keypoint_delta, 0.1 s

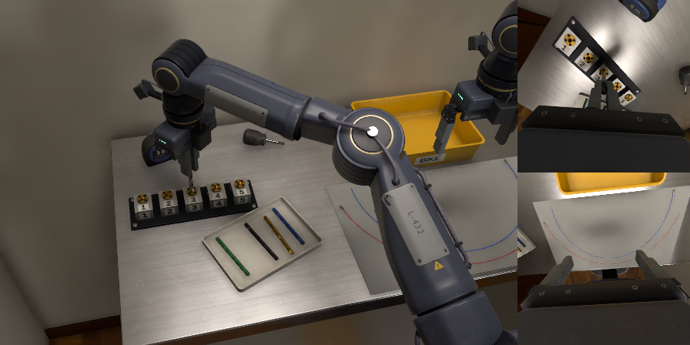R 390 614 660, 0 100 0, 97 0 23, 110. L -107 706 672, 0 100 0, 59 0 81, 7. Camera 1661, 2 73 68, 100 -3 0

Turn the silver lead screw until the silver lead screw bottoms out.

R500500500500500500500500500 L500500500497500494502500506
